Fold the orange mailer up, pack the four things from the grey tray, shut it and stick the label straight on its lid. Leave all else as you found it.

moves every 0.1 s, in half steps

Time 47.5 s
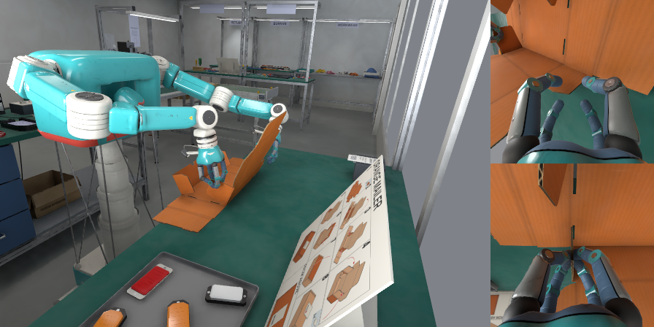C522 R483603454519598495591485539001t500493621i507500622m500508621r492500622e412542419 L526606527470574440443536574043t500528623i529500623m500471623r472500623e478559591

hold
hold
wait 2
L501502498
hold
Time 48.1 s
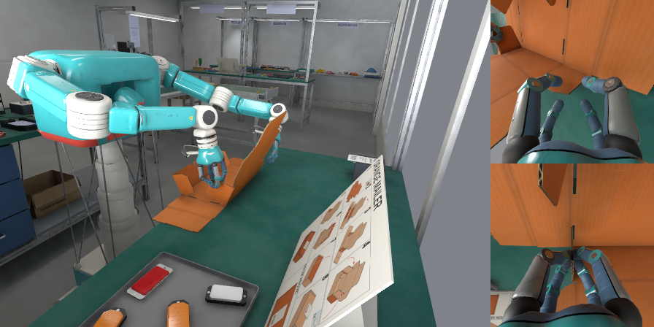C522 R483603454519598495591485539001t500493621i507500622m500508621r492500622e412542419 L526606527470575441443536574043t500528623i529500623m500471623r472500623e478559591

hold
L501500498t500499500i499500500m500501500r501500500
R495518496t500520485i471500474m500470476r532500473 L496508489t500495500i495500500m500505500r505500500
R495516496 L489516481
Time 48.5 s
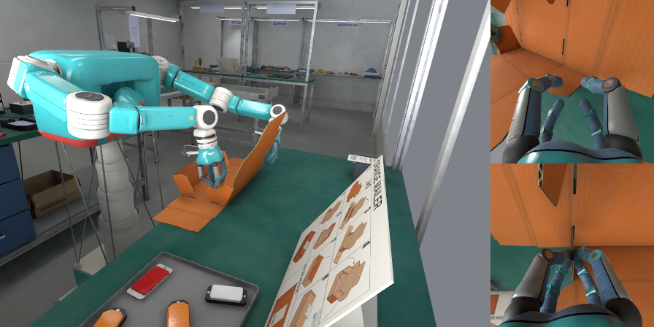C522 R483603454519598495591485539001t500493621i507500622m500508621r492500622e412542419 L525608525470575441444536574039t500526623i526500623m500474623r474500623e478559591

L486518478t500495500i495500500m500505500r505500500
Ri472500475m500471477 L486516478t500495500i495500500m500505500r505500500
L486518478t500495500i495500500m500505500r505500500
L485518480t500495500i495500500m500505500r505500500
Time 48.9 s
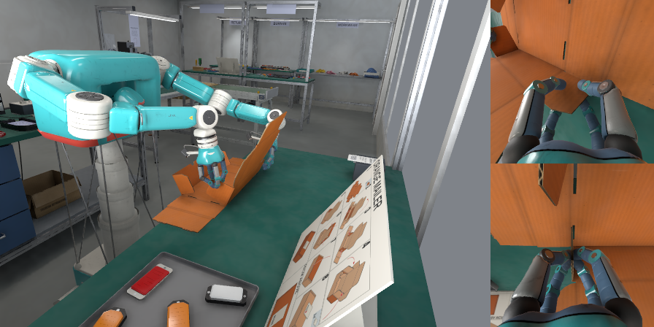C522 R483603454519598495591485539001t500493621i507500622m500508621r492500622e412542419 L522612520470575441444536574027t500520623i521500623m500479623r480500623e476562589

Rt500519486r531500474 L491510487t500495500i495500500m500505500r505500500
Lt500495500i495500500m500505500r505500500
Lt500495500i495500500m500505500r505500500
Lt500495500i494500500m500505500r505500500
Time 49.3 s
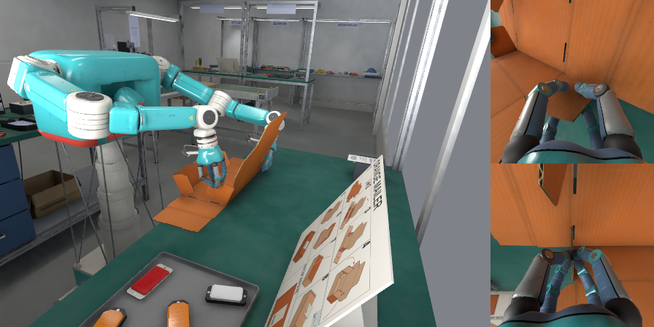C522 R483603454518598495591485539001t500493621i507500622m500508621r492500622e412542419 L522613519470575441444536574016t500514623i515500623m500485623r485500623e476563588

Lt500495500i494500500m500505500r505500500
L500498500502496501500t500495500i494500500m500506500r506500500
L490496502511482501500i494500500m500506500r506500500
R495516497500504504500 L479492501518466500500t500500499i494500499m500501499r506500499
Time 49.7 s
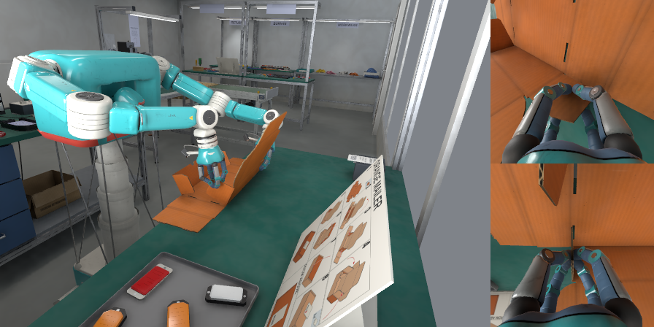C522 R483603454518598495591485539001t500493621i507500622m500508621r492500622e412542419 L520613520476578442437532570008t500510624i509500624m500489624r490500624e475565592

R498516504504518500500 L473492500521458499500t500501499i493500499r501500499e491514565
R502516510509532495500 L472492498521458501500t500493497i492500495m500511495r509500495
R505516513511542490500 L472494498521458501500t500484491i479500485m500524486r522500485
R509516518511550486500 L475494497521456501500t500477485i470500474m500533475r532500474
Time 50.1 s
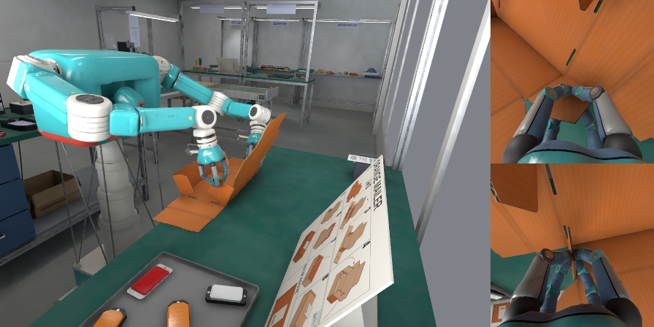C522 R484603457524597495596477515002t500493621i508500622m500508621r493500622e412544419 L516611520495587451417524551003t500507622i507500623m500491623r492500623e474566603

R514518518510550483500 L477496493521456503500t500477483i468500471m500533472r533500472
R517518515509548482500 L479498492522456504500t500478484m500532473r532500473
R519516511502548486500 L480498490522456504500i469500473m500532474r531500474
R521516508495548491500m500469474r531500475e521508535 L481500489522458504500
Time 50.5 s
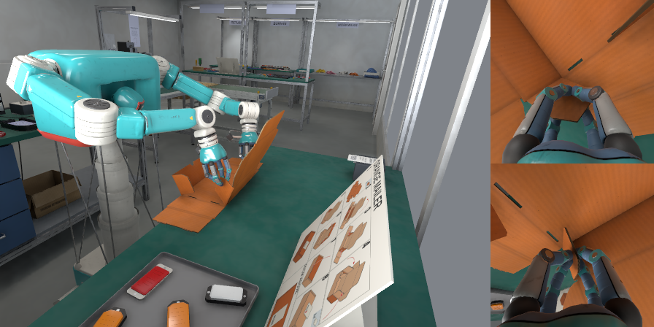C522 R487604461531594486593467482004t500493621i509500623m500510623r493500622e414547423 L511610518508593465404517524001t500507622i507500623m500492622r492500623e474565602

R522516504492546494500e528502544 L482502487522458506500
R520514501492542498500m500468472r530500476 L482502487522456506500
R513512495496526498500 L483504485522456504500
R507510490 L484506483523456502500
